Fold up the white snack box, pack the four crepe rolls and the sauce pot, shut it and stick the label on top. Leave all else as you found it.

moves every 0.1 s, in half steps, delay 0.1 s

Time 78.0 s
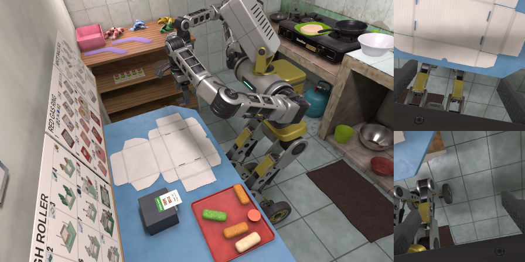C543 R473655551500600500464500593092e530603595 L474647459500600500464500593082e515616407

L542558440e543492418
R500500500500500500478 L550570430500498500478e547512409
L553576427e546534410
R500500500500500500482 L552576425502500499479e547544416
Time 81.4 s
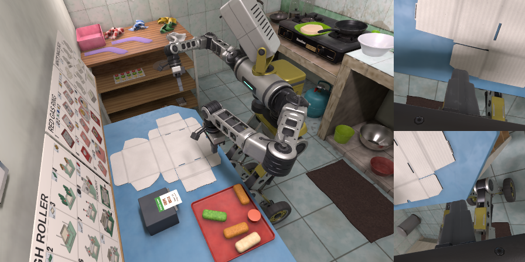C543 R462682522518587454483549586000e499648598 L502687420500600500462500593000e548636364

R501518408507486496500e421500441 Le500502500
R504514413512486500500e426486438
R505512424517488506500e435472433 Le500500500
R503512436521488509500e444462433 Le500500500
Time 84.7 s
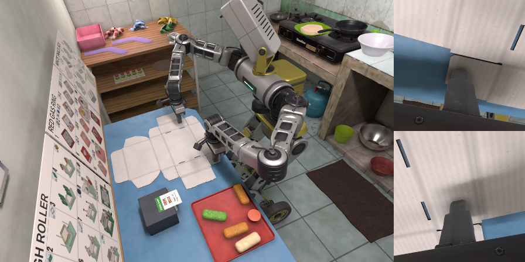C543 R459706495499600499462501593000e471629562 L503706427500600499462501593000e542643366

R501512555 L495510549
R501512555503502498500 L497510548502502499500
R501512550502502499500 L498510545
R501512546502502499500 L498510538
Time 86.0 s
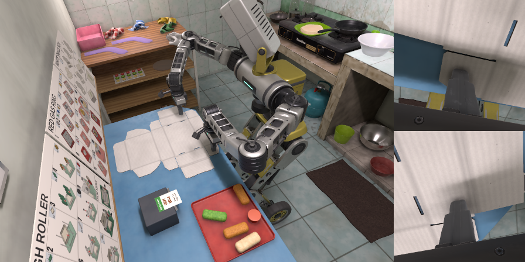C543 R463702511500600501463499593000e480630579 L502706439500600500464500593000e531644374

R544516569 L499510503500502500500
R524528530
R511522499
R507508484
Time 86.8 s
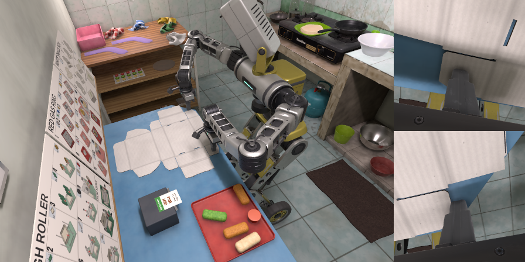C543 R470706518499600502463498593000e485634585 L502706439500600499464501593000e531644374

R507466480488500495500
R508464477479500491500
R510466474467498486500
R512472468460498486500
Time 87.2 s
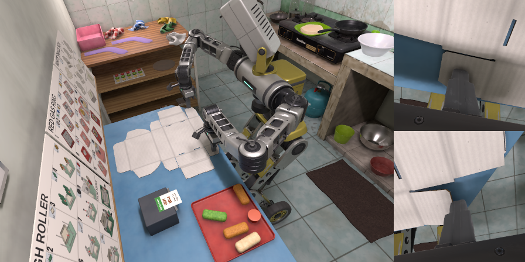C543 R471699515503600493463508593000e489635589 L502706438500600499464501593000e531644374

R514480464459500484500
R514488460463500484500
R513490463474500490500
R513492463484500495500e494492494
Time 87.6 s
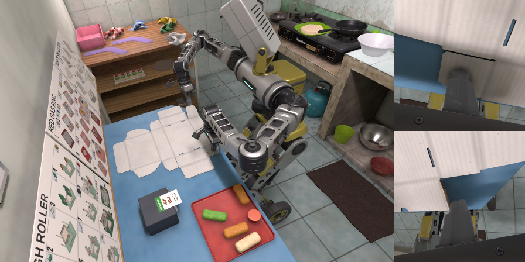C543 R474694507514593465466538586000e493638593 L502706439500600499464501593000e531644374

R516496459497500499500
R515500457511500503500
R516506459520500507500
R516512459524500510500
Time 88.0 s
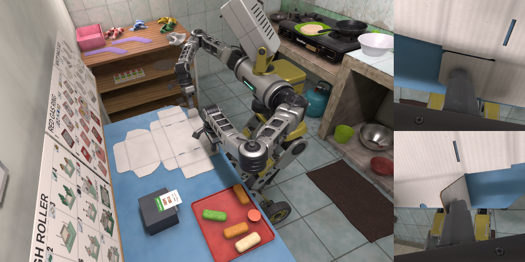C543 R478694498512595470465532588000e485632585 L502706439500600499464501593000e531644374

R515520462525500511500
R511528466524500510500 L500508500
R509532474526500509500e460468412 L506496485502498499500
R505534481524500510500e468472415 L513484465
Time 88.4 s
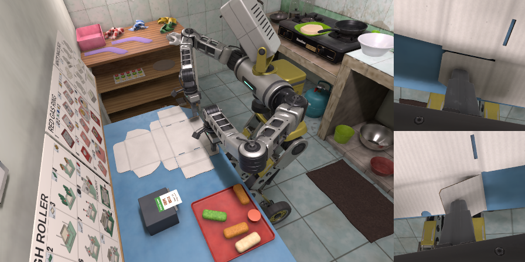C543 R481699491505599486463515592000e474624566 L502706439500600500464500593000e532644373

R505530488519500510500 L521486447500498500500
R504528495515500506500 L523498443
R501518497 L514512464
L502520492
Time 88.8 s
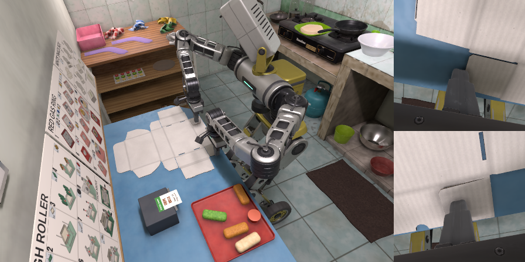C543 R481704489499600500463499593000e471622555 L506705427500600500463500593000e543644366

L493514513500500500500
L490504519
L493488516
R500510500 L496476509503500501500
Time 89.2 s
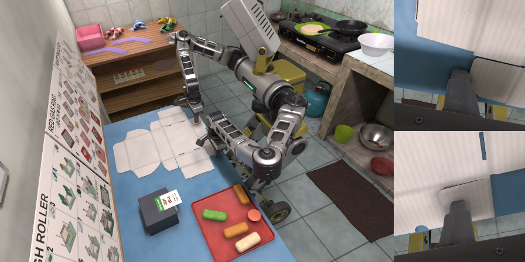C543 R481704489500600500463500593000e471622555 L505706430500600499463501593000e540644368

R500510500500500500500 L493466513512500505500e510482497
L491464517520500507500
L489466522530500513500
L488470527537500516500
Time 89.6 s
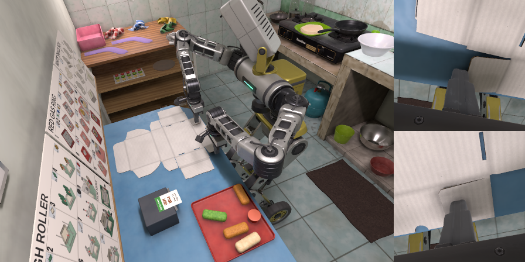C543 R481704489499600501463499593000e470622555 L504699432497600509463491592000e545642365

L485478534538500515500
L483484539537500513500
L483492539526500510500
L483494539516500507500
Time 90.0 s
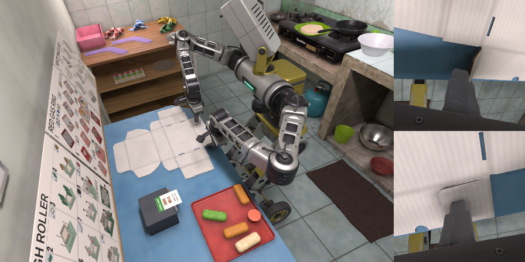C543 R481704489499600500463499593000e470622555 L502694439486593534465463586000e551646362

L482496542503500501500
L482498542488500495500
L482506542480500493500
L483512539476500490500e416474559
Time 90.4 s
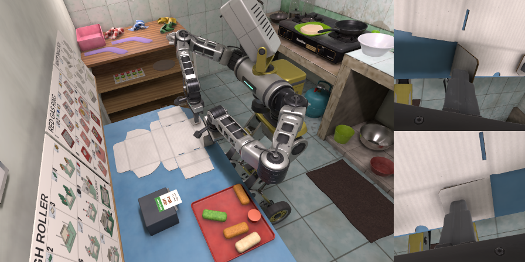C543 R481704489499600500463499593000e470622555 L498694449488595530465468588000e538644369

L484520537475500489500e423476559
L486526533476500490500
L489532525474500491500
L492534518474500491500
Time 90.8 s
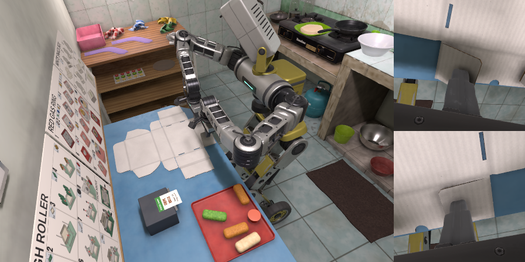C543 R481704489499600500463499593000e471622555 L495698455494599514463485592000e522640382

L495532512482500492500
L497528506487500493500
L498518501
R500506500 L497504499
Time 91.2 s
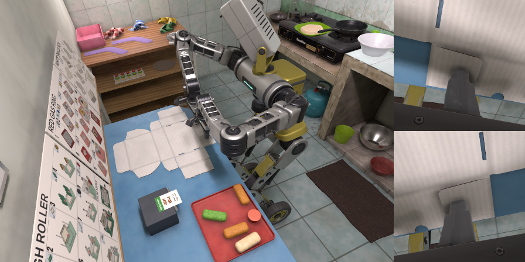C543 R481704489499600500463499593000e470622555 L494704458500600500463500593000e517641390

R500480500 L498474501500500500500
R500450500 L497440499
R500424500 L500420500
R498422501 L497422495
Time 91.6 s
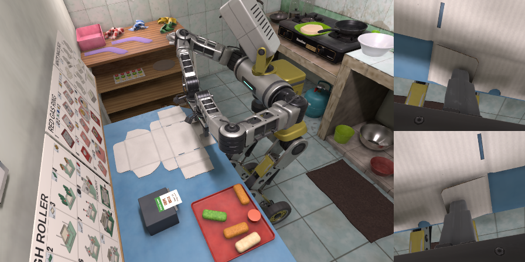C543 R481694489499600500463500593000e473618558 L494693458500600500463500593000e518635390

R483444503 L482448480
R464470506 L465476462
R438488512e505504518 L443494440
R414498519e503512517 L425500421
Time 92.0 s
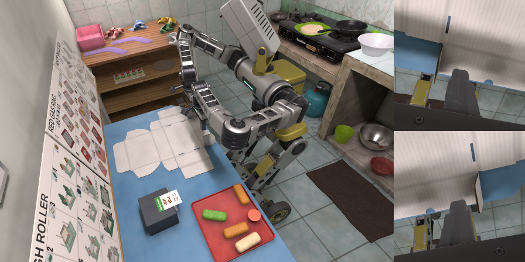C543 R474686491500600500463500593000e475617561 L486686450500600500463500593000e521633386

R395504522e498518513 L414504409
R385506524e494520506 L410504406
R383504525e491518496 L410504406
R383504525e488516486 L414504409
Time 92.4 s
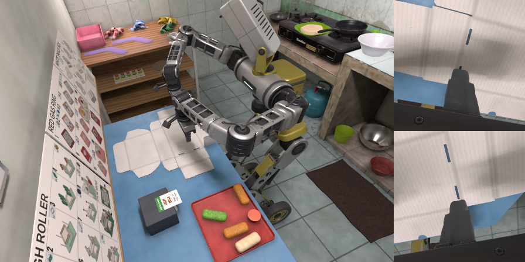C543 R453686495500600500463500593000e474621563 L470686432500600500463500593000e523635383

R383504525e484516477 L427504424
R388504522e483516470 L445502444
R407504518e485514469 L472502470
R432504513 L491502492
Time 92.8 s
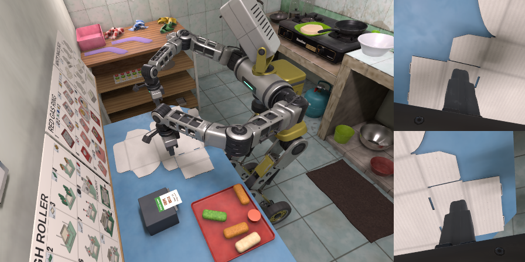C543 R426687501500600500463500593000e470624557 L456687417500600500463500593000e521636385

R464502506
hold
hold
hold
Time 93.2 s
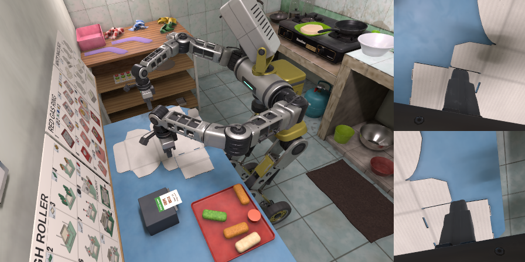C543 R422687502500600500463500593000e470625555 L455687417500600500463500593000e520636386

R500526500 L499526498
R500550500 L499554498
R499562498 L496572498
R499558498 L496574498500502500500
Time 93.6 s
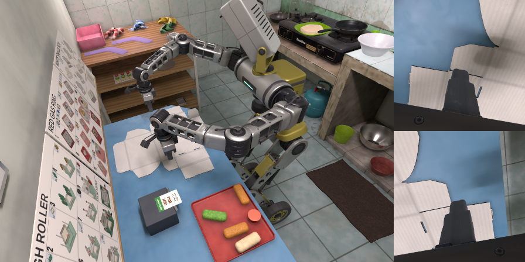C543 R422694502500600500463500593000e469629555 L455695416500600500463500593000e520641385

R500556500 L499562498
R502552499500502500500e494518494 L500544500
R504532491e497506490 L500522500
R506510483
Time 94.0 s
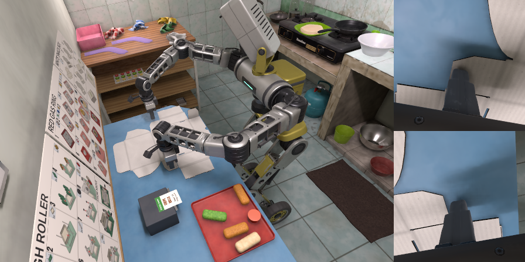C543 R422706501500600501464499593000e467633553 L455706416500600500464500593000e520646385

R507502480
R506498483
R505488484
R506474483497498499500 L499510503
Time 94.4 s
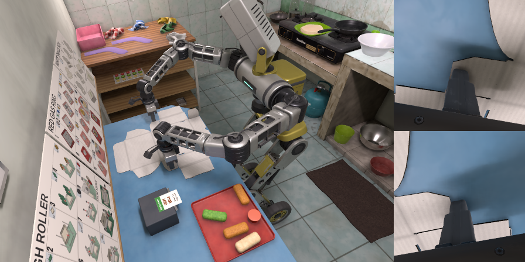C543 R423706499499600501464499593000e467632552 L455706416500600499464501593000e520646385

R507466480488498495500
R508464477479500491500
R508466473468500488500
R511470466462498485500
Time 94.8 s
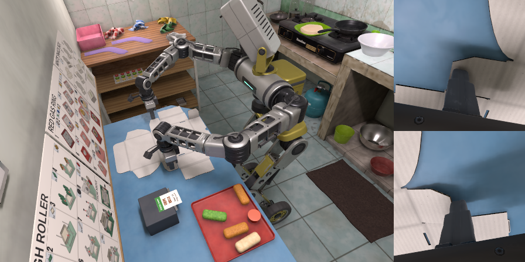C543 R424699497503600492465508593000e468632556 L455706415500600499463501593000e520646385

R515478462461498483500
R516486459463498487500e504514519
R517496456473500488500
R513496458483500494500
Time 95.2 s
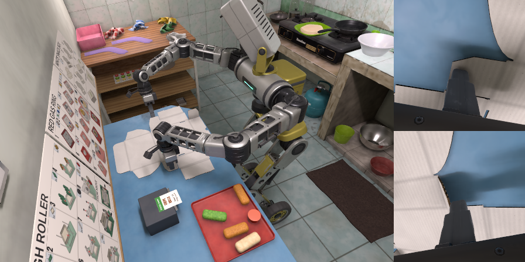C543 R427694489513593466466536587000e469635559 L455706415500600499463501593000e520646385

R516498459497500499500
R516500459512500505500
R515504457520500507500
R515512457524500510500
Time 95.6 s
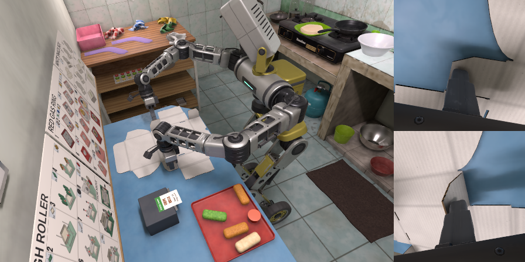C543 R430694480512594468466534587000e467633553 L455706416500600499464501593000e520646385

R513520463525500511500
R511526466526500510500 L500506504
R510532474526500509500 L503496501
R507534480524500510500e497494442 L507484492
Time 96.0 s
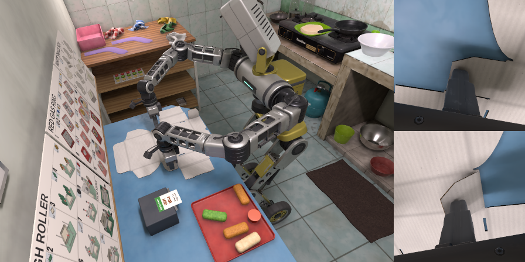C543 R433698472505599487464514592000e465631539 L455706416500600499464501593000e520645385

R505534488520500507500e499496450 L513484465
R502528495515500506500 L519496448
R500518500 L514512464
L503520494
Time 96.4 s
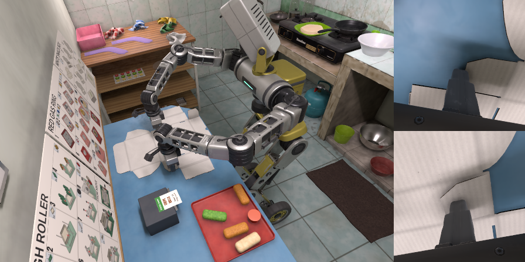C543 R434704470499600500464500593000e465630532 L458704408500600500464500593000e524645380

L493516513
L490504519
L493488516
L496476509503500501500
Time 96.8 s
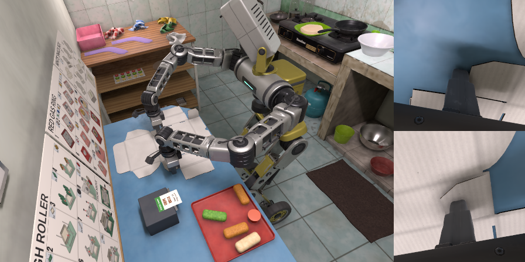C543 R434704470499600500464500593000e465630532 L457706410500600500464500593000e523645382

L493466513509500504500
L494464517520500507500
R502510499 L491466521529500511500
L490470526536502514500
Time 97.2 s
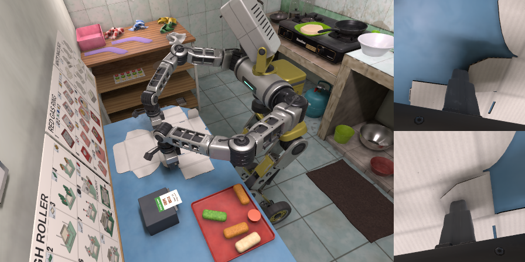C543 R434704470499600500464500593000e465630532 L456698413495599512463487592000e525644379

L487476535538502515500
L485484538537500513500e514514485
L482494542528500509500
L482502545516500505500
